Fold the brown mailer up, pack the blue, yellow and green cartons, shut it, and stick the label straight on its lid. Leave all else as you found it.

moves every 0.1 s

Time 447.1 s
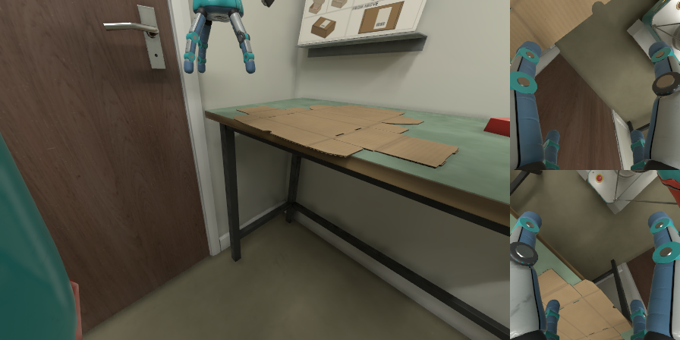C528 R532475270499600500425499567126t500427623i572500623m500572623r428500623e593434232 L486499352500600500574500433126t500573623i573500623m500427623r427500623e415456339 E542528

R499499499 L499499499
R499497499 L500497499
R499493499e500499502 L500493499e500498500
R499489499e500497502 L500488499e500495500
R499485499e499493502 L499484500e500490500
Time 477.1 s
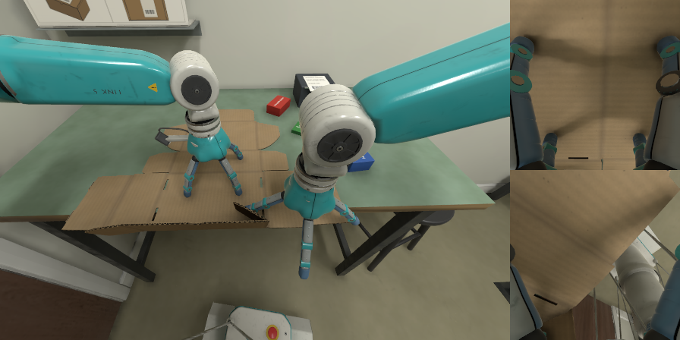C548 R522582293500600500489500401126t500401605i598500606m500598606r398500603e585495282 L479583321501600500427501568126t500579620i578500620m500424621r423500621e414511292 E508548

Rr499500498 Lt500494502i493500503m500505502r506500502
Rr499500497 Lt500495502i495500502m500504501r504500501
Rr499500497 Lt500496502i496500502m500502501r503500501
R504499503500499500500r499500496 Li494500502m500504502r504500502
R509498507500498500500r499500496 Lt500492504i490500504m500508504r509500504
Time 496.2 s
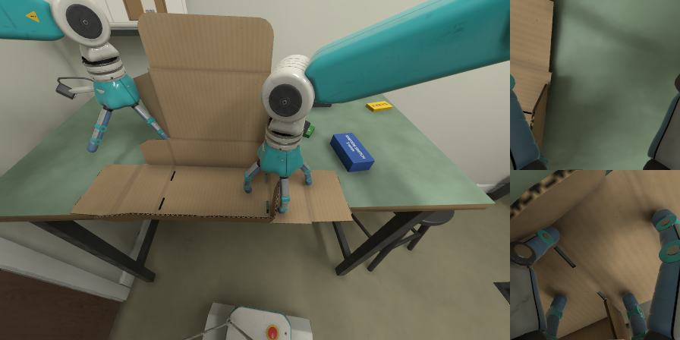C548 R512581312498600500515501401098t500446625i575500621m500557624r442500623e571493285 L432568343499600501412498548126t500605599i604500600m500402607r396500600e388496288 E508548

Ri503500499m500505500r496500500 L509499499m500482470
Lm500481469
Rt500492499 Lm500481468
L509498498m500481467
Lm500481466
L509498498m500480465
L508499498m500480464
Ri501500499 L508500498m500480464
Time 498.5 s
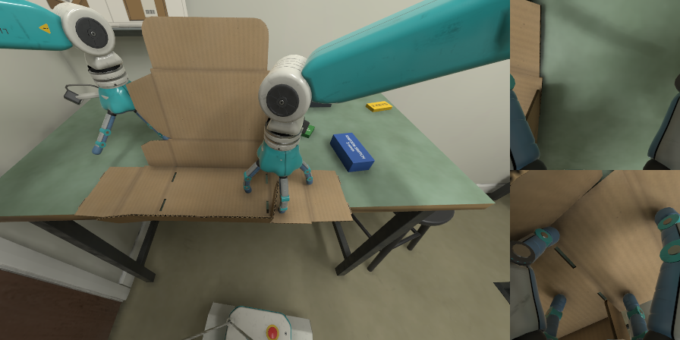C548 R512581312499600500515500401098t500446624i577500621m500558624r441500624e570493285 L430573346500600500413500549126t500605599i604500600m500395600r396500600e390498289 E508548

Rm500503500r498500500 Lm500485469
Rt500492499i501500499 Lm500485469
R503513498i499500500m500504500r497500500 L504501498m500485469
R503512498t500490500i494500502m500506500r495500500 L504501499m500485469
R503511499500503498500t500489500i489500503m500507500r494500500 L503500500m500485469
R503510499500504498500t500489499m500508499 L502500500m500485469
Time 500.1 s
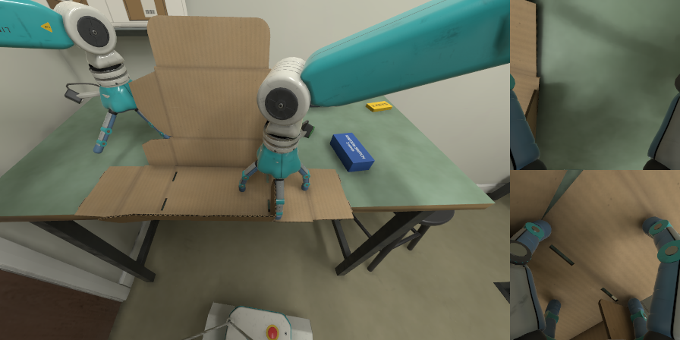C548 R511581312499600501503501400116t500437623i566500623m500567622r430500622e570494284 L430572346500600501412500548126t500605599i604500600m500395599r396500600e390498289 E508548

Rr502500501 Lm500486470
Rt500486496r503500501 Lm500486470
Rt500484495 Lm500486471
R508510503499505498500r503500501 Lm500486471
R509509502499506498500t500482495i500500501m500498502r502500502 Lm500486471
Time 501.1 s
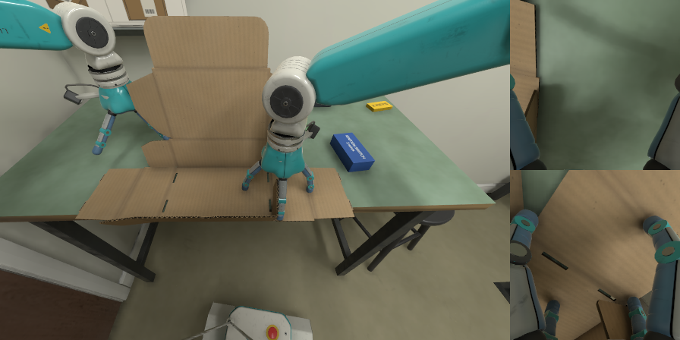C548 R514581311500600499496499400126t500423621i567500624m500568624r428500623e571494284 L430573345500600500413500549126t500605599i604500600m500395599r396500600e390498289 E508548

R504507501501500499500t500491495i510500498m500508498r499500501 L502499494m500486471
R503508501t500495496i512500495m500508496r497500499 L502500495m500486472
R500507499501499500500t500499499i508500496m500505497 L500500497m500487475
R499507499t500498498i509500494m500507495r497500497 L500500497m500487475
R500508499500498498500t500502501i506500496m500500499r498500497 Lm500487475
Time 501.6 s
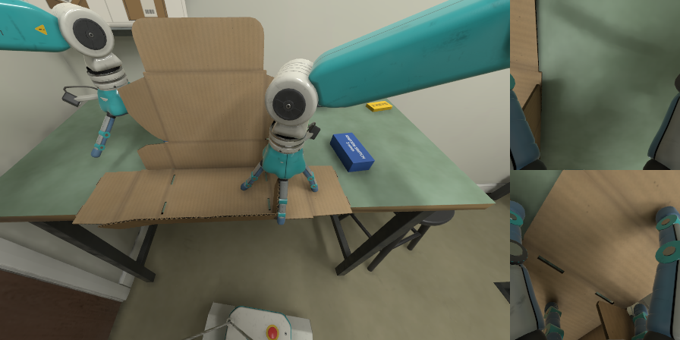C548 R514582312499600500497500400126t500416617i578500621m500579621r424500622e572494284 L431573343500600500413500549126t500605599i604500600m500395599r396500600e389498288 E508548

R500509499t500499499i508500495m500502498r495500494 Lm500487475
R499508498t500501500i505500497m500500499r498500494 Lm500487475
R499508498500499497500t500498497i507500495m500504497r496500492 Lm500487475
R499508498r496500494 Lm500488475
R499508498t500495495i506500494m500506496r493500493 Lm500488475
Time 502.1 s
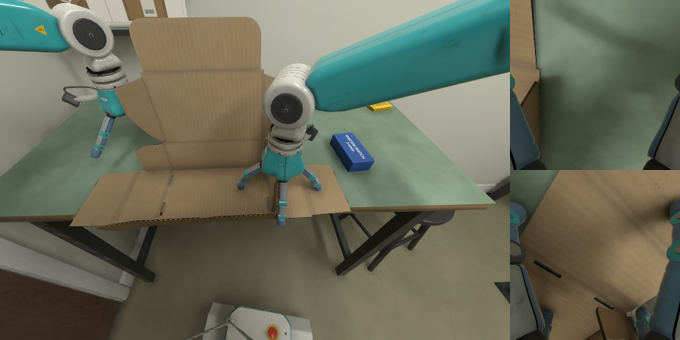C548 R513583312499600500498500400126t500417616i588500614m500582617r419500615e571495284 L431573343500600500413500549126t500605599i604500600m500395599r396500600e388498288 E508548

R500509498t500496497i502500497m500503498r493500495 Lm500488475
R500510498t500493496i504500496m500505497r489500493 Lm500488475
R500510498i502500498r487500492 Lm500488475
R500511498499499496500m500503498r486500492 Lm500488475
R499512498i502500498r486500491 Lm500488475
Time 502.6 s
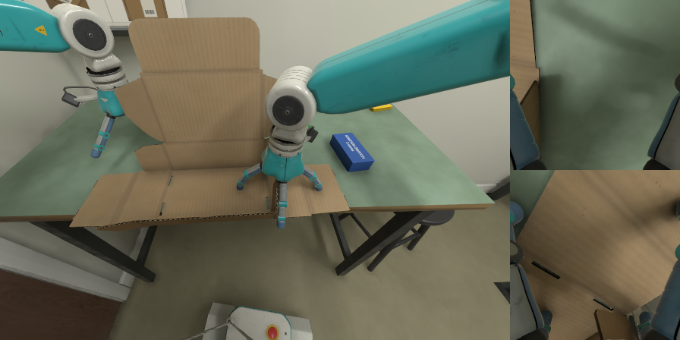C548 R513584312498600501498501400126t500415614i590500611m500588614r415500614e571496283 L431573343500600500413500549126t500605599i604500600m500395599r396500600e388498288 E508548

Lm500488475
Rt500495497m500499500r494500496 Lm500488475
Rt500499500i495500503m500494503r504500503 Lm500488475
Rt500502502i490500506m500489506r510500506 Lm500488475
Rt500503502i489500507m500489506r512500507 Lm500488475
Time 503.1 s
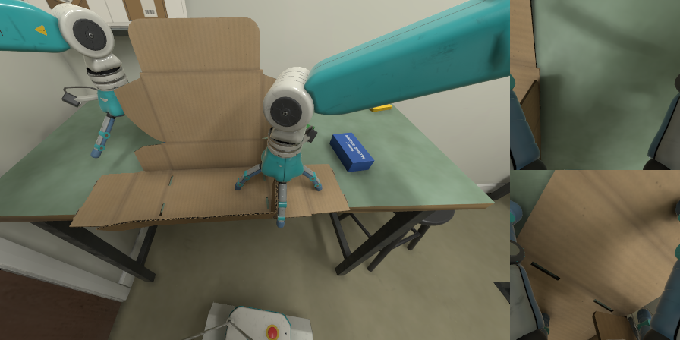C548 R513584312499600501499501400126t500415615i590500612m500582617r412500613e570496284 L431573343500600500413500549126t500605599i604500600m500395599r396500600e388498288 E508548

Rm500493504r511500507 Lm500488475
Rt500501501i491500505m500499500r508500505 L499500501m500488475
Rt500500501i493500504m500501500 L499500502m500488476
Rt500499500i495500504m500502500r506500505 Lm500488476
Rm500506497r503500503 Lm500496494
Rt500498499i495500503m500506496r503500502 L500500501m500499498
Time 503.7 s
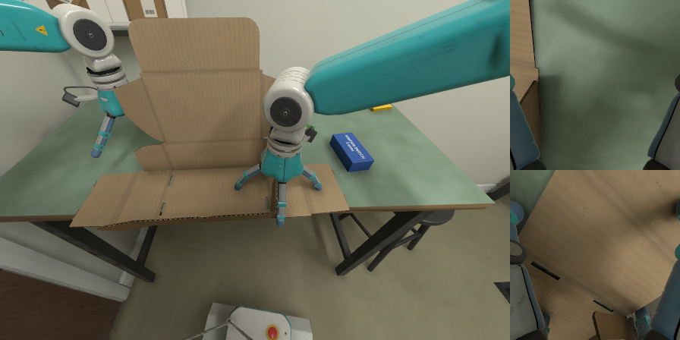C548 R513584312499600501499501400126t500415615i590500612m500580618r412500613e570496284 L431573343500600500413500549126t500605599i604500600m500395599r396500600e389498288 E508548

Ri495500503r502500502 Lm500499499
Ri496500502m500504497r502500501 L496499502m500499499
Rr501500502 L487498505500499500500m500499499
Rm500502499 L476497508500498500500i501500499m500499499r499500499
Rt500497498i497500502 L464496510
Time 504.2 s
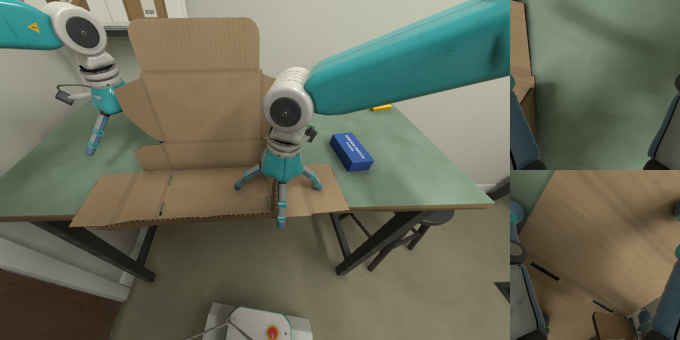C548 R513584312499600501499501400126t500415615i590500612m500586614r411500612e570496284 L427572345500600500412500548126t500605599i604500600m500396601r396500600e387497287 E508548

Rr502500502 L457497507500501499500t500499501
L454501499500504499500i501500499r499500499
R499510496t500498499r504500502 L460504486500507500500
R499510493t500499500i495500504m500498502r505500504 L476505470500508501500
R498510489498501498500 L491504457500508501500i499500502m500501502r501500502
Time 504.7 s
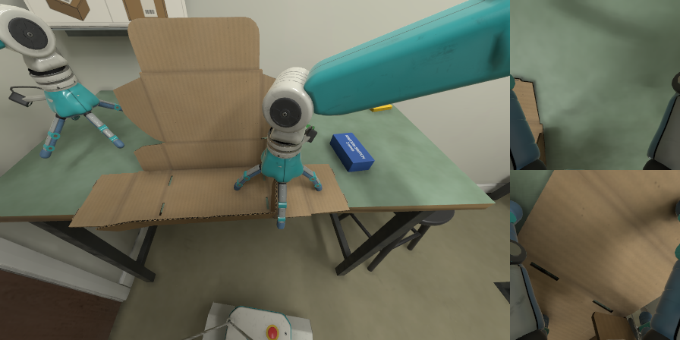C548 R513584312499600501499501400126t500415615i590500612m500587614r410500612e571496283 L405573340500600500417500555126t500603601i604500601m500396601r396500601e376493278 E508548

R498510485498502498500i495500503m500498501r504500503e495504498 L499504450500508500500t500499501i495500505m500505505r505500505
R498510484498502498500i496500503m500499500 L502504447499508500500t500501499i499500501m500501501r501500501
R499510486m500501499 L502504446499508500500t500501500i502500498m500498498r498500498
R500510488499501499500t500501500r504500503 L503504447500508500500t500501500
L503504446500508500500t500499501
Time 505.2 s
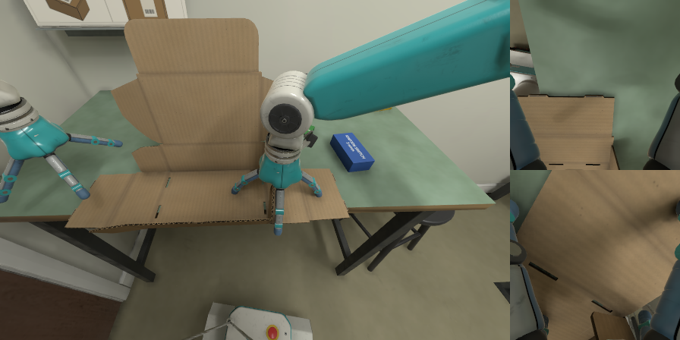C548 R512585308499600501495501400126t500412614i590500611m500586615r410500612e571495283 L406576311500600500426500568126t500603601i602500602m500398602r398500602e363487263 E508548

Rt500499499i497500502m500503498r502500502 L503504446499508500500i500500501m500500501r500500501
R501510493498500498500r503500502 L503504446499508500500i499500501m500501501r501500501
Ri496500503r504500503 L504505448500506500500
L505505449t500499501i496500504m500504504r504500504
Ri496500503r505500504 L506505450i501500500m500499500r499500500
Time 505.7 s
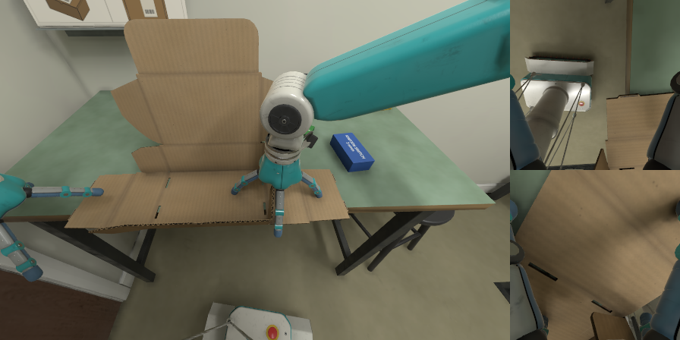C548 R512585308500600501495501400126t500412613i590500612m500588613r409500611e571495284 L408578282500600501435500576126t500602603i601500604m500399604r399500604e357483250 E508548

L507505452499498500500
Ri495500504r506500504 L508506453499497500500t500501499
Rr507500505 L509506456500497500500t500499501
Ri494500504 L509505464500498500500e499509487
Rr508500505 L508504474t500499501
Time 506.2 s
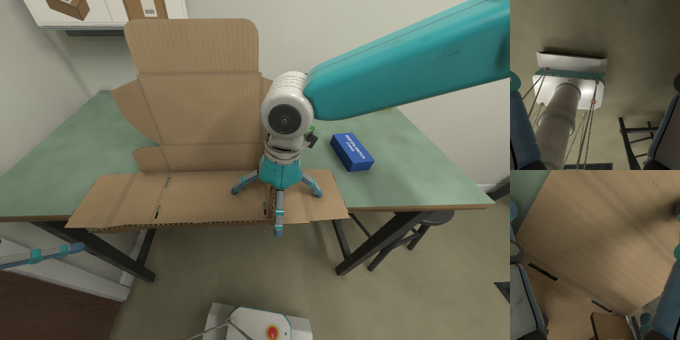C548 R512584308500600501495501400126t500412613i590500612m500588613r409500611e571495284 L413581258500600500431500573126t500601604i600500605m500400605r400500605e355486241 E508548

L505502485500499500500
Ri493500505r509500506 L502500493
hold
Ri492500505r509500506
Ri492500505 L500500501
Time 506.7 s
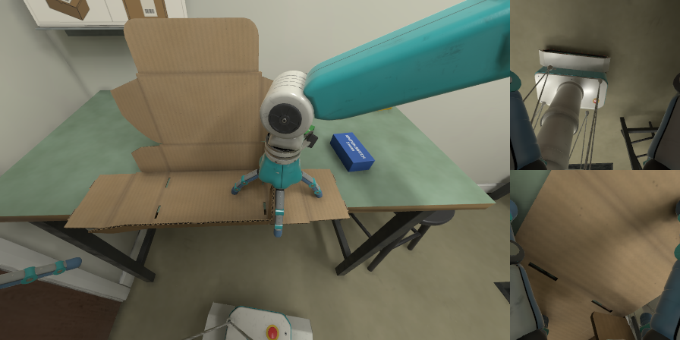C548 R512584308500600501495501400126t500412613i590500612m500588613r410500611e571495284 L414582253500600500431500572126t500601604i600500605m500400605r400500605e355488239 E508548

Ri491500506r510500507 L504500502
L513499503
Rr511500507 L519498507
Ri490500506 L519497513
Rr512500507 L515495521
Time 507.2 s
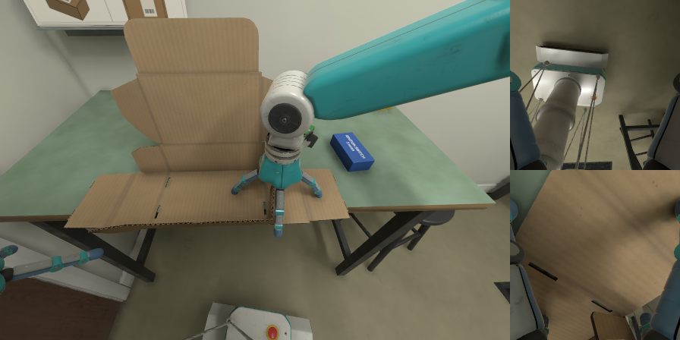C548 R512584308500600501495501400126t500412613i590500612m500588613r410500612e571495284 L422581258500600500431500572126t500601604i600500605m500400605r400500605e358495241 E508548

Ri490500507r512500508 L507494528
Ri490500507r513500508 L500493531499502500500e504495520
Ri489500507 L496494532500505500500e502490520
Ri489500507r514500508 L496495533500508500500
L500496533500511500500
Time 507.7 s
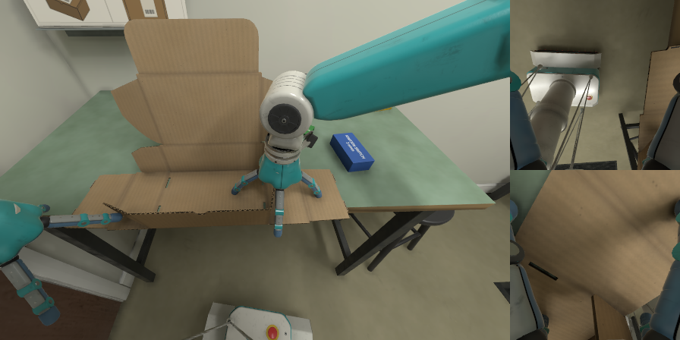C548 R512584308500600501495501400126t500412613i590500612m500588613r410500612e571495284 L422579275500600500438500579126t500601604i600500605m500400605r401500606e360494251 E508548

R501510493t500500501i488500507r514500509 L505497533500513499500r497500497
L511500530500513499500r497500496
Rr515500509 L516502527500515500500
Ri488500507 L521504522500517500500r497500496
Rt500500499r516500509 L522505516500518500500r496500495
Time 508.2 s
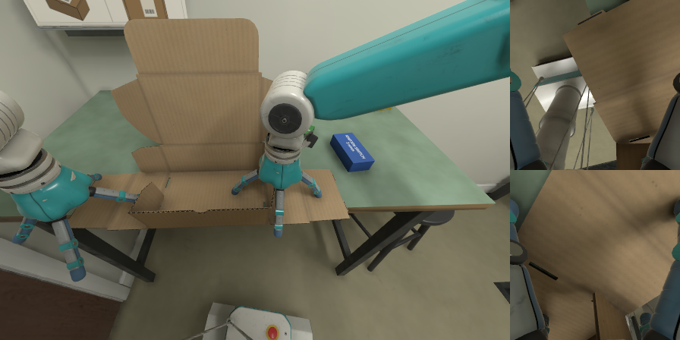C548 R512584308500600501495501400126t500412614i589500613m500588613r410500612e571495284 L430580290500600500464500593126t500601604i600500605m500400605r402500607e367498262 E508548

Ri487500507 L520506509500517500500r495500494
Rr516500509 L516505503500514500500r495500493
L511503500500509500500r495500493
Rr517500509 L503500501500505500500r495500493
Ri486500508 L492497505r496500493
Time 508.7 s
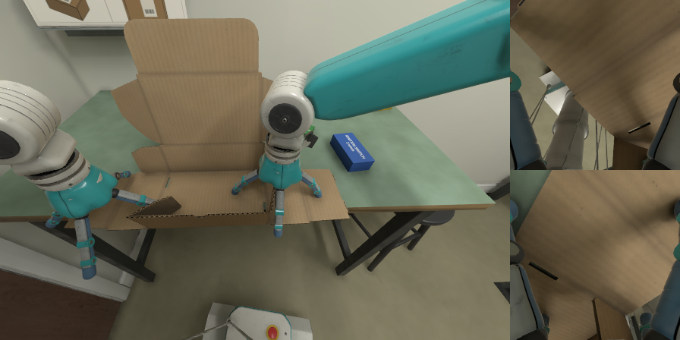C548 R512584308499600501495501400126t500412613i589500612m500588613r411500612e571495283 L435582292500600500482501598126t500601604i600500605m500400605r400500604e372502267 E508548

L481493508r496500493
Rr517500509 L472490506r496500493e484476494
Rr518500509 L473490504500499500500t500498501i499500500m500501500r499500498
L483495504500496500500r500500499
Ri485500508 L496501506500493500500t500495503r500500501
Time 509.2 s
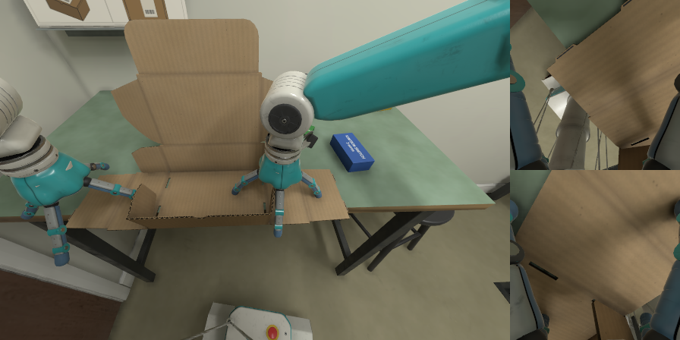C548 R512584308499600501495501400126t500412613i589500612m500588613r411500612e571495284 L424579295500600500480501598126t500599605i598500607m500402607r400500605e366493265 E508548

Rr518500510 L510505509501491500500i503500497m500497497
Ri485500509 L519506509500492500500t500495504i497500502m500503502r506500505
Rr519500510 L521503506500495500500i502500498m500498498r502500502
Ri484500509 L520500503t500491507i493500506m500507506r510500509
L519500502t500483509i483500511m500517511r520500514
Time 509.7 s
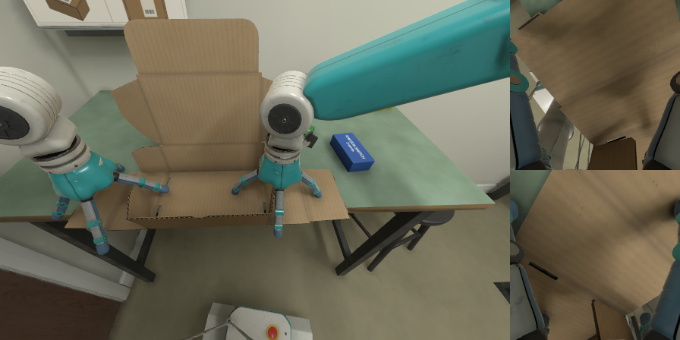C548 R512584308500600501495501400126t500412613i589500613m500588613r411500612e571495283 L433581298501600500469500595126t500592610i594500610m500406610r404500608e372500269 E508548

Rr520500510 L518500502t500481510i480500513m500520513r524500515
L515499502t500501499i509500492m500491492r498500497
Ri483500509r520500511 L510499501i512500490m500488490r494500494
Lt500509496i508500493m500492493r493500494
Lt500494504i486500505m500514505r513500505
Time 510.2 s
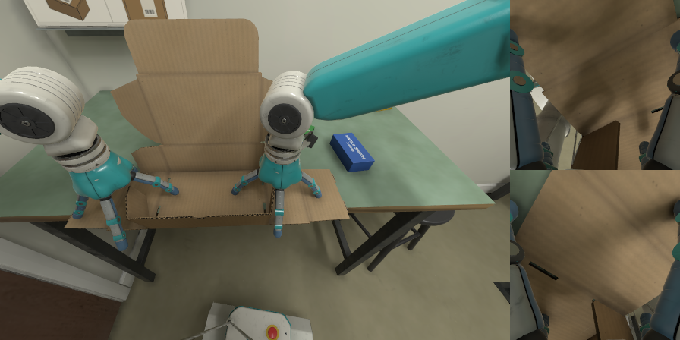C548 R512584308500600501495501400126t500412613i589500613m500588613r411500612e571495283 L440581299501600500469500595126t500587614i588500615m500412615r414500614e376504272 E508548

Ri483500509r521500511 Lt500501500i505500495m500495495r501500500
Lt500501500i508500494m500492494r498500499
Ri482500509 Lt500506496i508500494m500492494r491500495
Lt500503498
Rr522500511 L500498499
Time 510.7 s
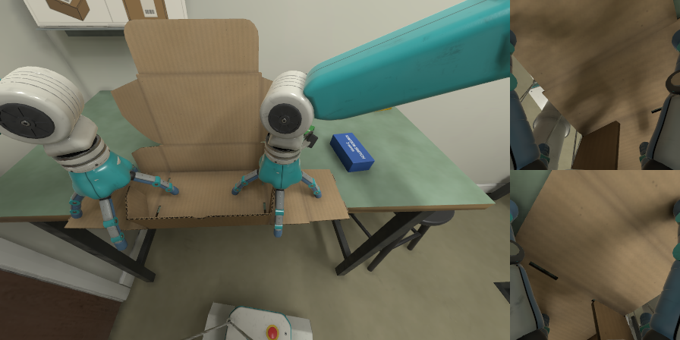C548 R512584308500600501495501400126t500412613i589500613m500588613r411500613e571495284 L440581299501600500469500595126t500588613i589500613m500411613r413500614e376504271 E508548

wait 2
Ri482500509
Rr523500511
L501499500
L504500502500502500500
Ri481500509 L508501505500505500500t500501499i501500500m500499500
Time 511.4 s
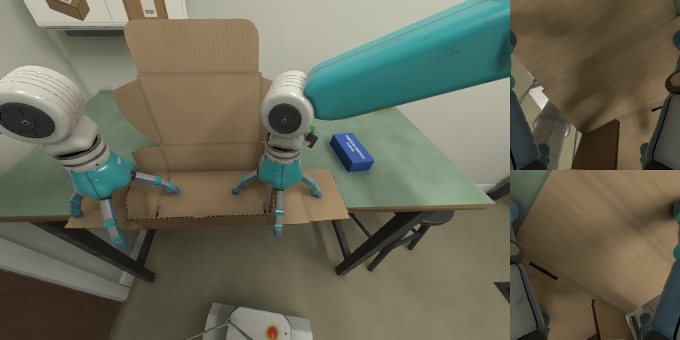C548 R512584308499600501495501400126t500412613i589500613m500588613r411500613e571495284 L440581299501600500470500595126t500589613i589500612m500411612r412500613e376504272 E508548

Rr523500511 L510502510500507500500
Ri481500510 L509502514500509500500
L507502515500510500500
Rr524500511 L506502515500510500500
L507501512500511500500
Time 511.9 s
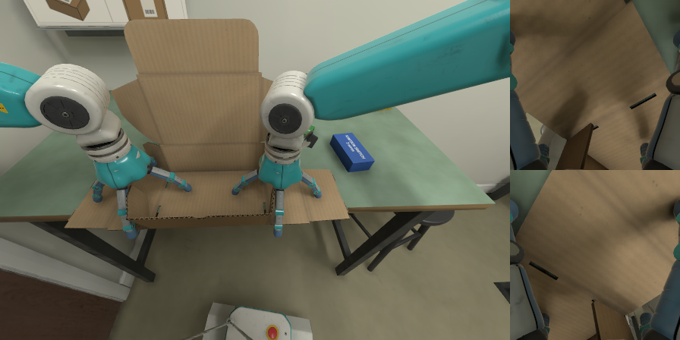C548 R512584308499600501495501400126t500412613i589500613m500588613r411500613e571495284 L445583306500600500486500599126t500589613i590500612m500410612r412500613e382505277 E508548

Ri480500510 L508501508500511500500i499500501m500501501r501500501
Rt500499500 L508502503500509500500t500501500r499500500
L507503500500506500500
Rr524500511 L505505498500504499500t500498501r503500502
Rt500499499 L504508498t500494503i494500503m500506503r509500505
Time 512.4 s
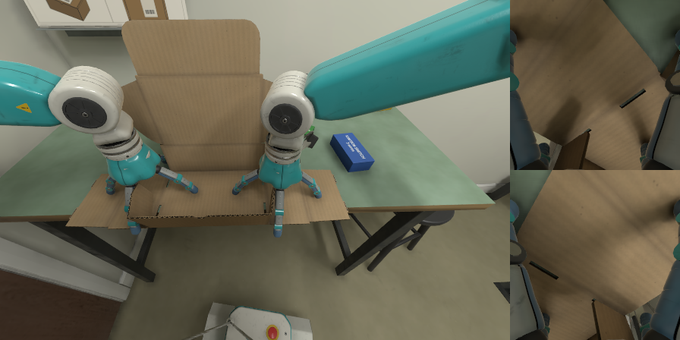C548 R512584308499600501495501400126t500412614i589500613m500588613r412500613e571495284 L447584308500600500498500600126t500590612i589500613m500411613r411500613e385506279 E508548

L504509499t500493504i491500504m500509504r510500505
Ri479500511 L503509498t500496503i493500504m500506503r508500504
L502509498i494500504m500502501r508500505
Rt500498499 Lt500499501i495500503m500500501r506500504
Li496500503m500499500r505500504
hold
